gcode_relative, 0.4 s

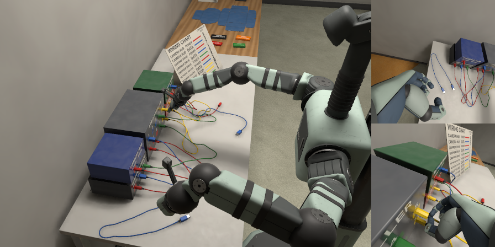R 692 -340 905, 52 18 -84, -5 -97 -24, 0, tips 12 30 91, 16 44 92, 6 37 53, -8 36 47. L 473 317 1153, -11 -84 -53, -64 -35 69, 15, tips 14 -20 90, 14 -58 92, 5 -36 63, -8 -34 55. Base. Camera 313 839 1867, 18 -74 -65, -97 -23 -1

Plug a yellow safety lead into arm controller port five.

T1 G91 G1 X-9.4 Y-1.1 Z-0.5
T1 M100 (thumb) -3.0 -13.5 9.2
T1 M100 (index) -3.4 14.4 10.1
T1 M100 (middle) 0.0 -0.5 4.1
T1 M100 (ring) 0.0 -1.0 3.6
T2 G91 G1 X2.1 Y-0.3 Z-0.8 A0.0 B0.0 C0.0 S14.1
M100 (base) 0.5 -0.1 0.1
